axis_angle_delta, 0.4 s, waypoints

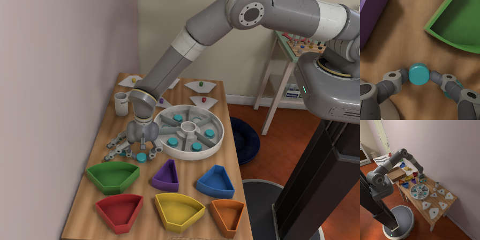R 660 142 26, 4 1 -100, 98 18 4, 36, tips 0 -32 176, 30 121 160, 0 27 178, -30 121 160. Camera 493 829 812, 4 -76 -65, -99 -13 9

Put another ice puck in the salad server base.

position: -0.4 -0.6 2.0; rotation: -0.01 0.01 -1.00 2.0; gripper: 2.1; thumb: 0.0 0.4 -0.1; index: 0.0 -0.6 0.5; middle: 0.0 -0.4 -0.1; ring: 0.0 -0.6 0.5
